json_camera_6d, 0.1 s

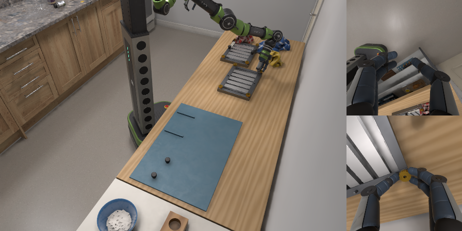R 591 -305 1757, 1 72 69, 71 -49 51, 18, tips 0 -19 145, 12 16 146, -12 17 146. L 152 -944 2291, 1 72 69, 93 -26 27, 30, tips 0 24 145, 12 -23 146, -12 -23 147. Base. Camera 1904, 0 -72 -69
{"right": {"position": [0.591, -0.305, 1.757], "rotation": [-0.707, -0.485, 0.515, 0.708, -0.492, 0.508], "gripper": 0.018, "thumb": [0.000, -0.019, 0.145], "index": [0.012, 0.016, 0.146], "middle": [-0.012, 0.017, 0.146]}, "left": {"position": [0.152, -0.944, 2.291], "rotation": [-0.375, -0.638, 0.673, 0.927, -0.262, 0.268], "gripper": 0.030, "thumb": [0.000, 0.024, 0.145], "index": [0.012, -0.023, 0.146], "middle": [-0.012, -0.023, 0.147]}, "base": [0.000, 0.000, 0.000]}

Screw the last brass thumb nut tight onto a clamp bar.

{"right": {"position": [0.593, -0.304, 1.756], "rotation": [-0.900, -0.299, 0.317, 0.435, -0.628, 0.645], "gripper": 0.023, "thumb": [0.000, -0.021, 0.145], "index": [0.012, 0.020, 0.146], "middle": [-0.012, 0.021, 0.146]}, "left": {"position": [0.152, -0.944, 2.291], "rotation": [-0.375, -0.639, 0.672, 0.927, -0.262, 0.268], "gripper": 0.030, "thumb": [0.000, 0.023, 0.145], "index": [0.012, -0.022, 0.146], "middle": [-0.012, -0.023, 0.147]}, "base": [0.000, 0.000, 0.000]}
